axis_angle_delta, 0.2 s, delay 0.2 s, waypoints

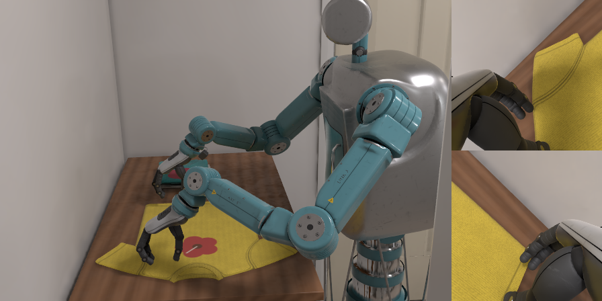R 594 -194 50, 0 0 -100, 100 1 0, 44, tips 15 18 124, 21 77 125, 4 76 125. L 591 190 48, 0 0 -100, -100 -1 0, 45, tips 15 -17 124, 21 -76 125, 4 -77 125. Base. Camera 458 1301 683, -2 -95 -32, -100 3 -3

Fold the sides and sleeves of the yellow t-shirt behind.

right position: 0.4 0.2 -1.6; rotation: 0.12 -0.48 -0.87 0.5; gripper: 4.4; thumb: 0.0 0.0 0.0; index: 0.0 0.0 0.0; middle: 0.0 0.1 0.0
left position: 0.6 0.2 -1.4; rotation: -0.10 -0.38 -0.92 0.4; gripper: 4.5; thumb: 0.0 0.0 0.0; index: 0.0 0.0 0.0; middle: 0.0 0.0 0.0
base: 0.0 0.0 0.0
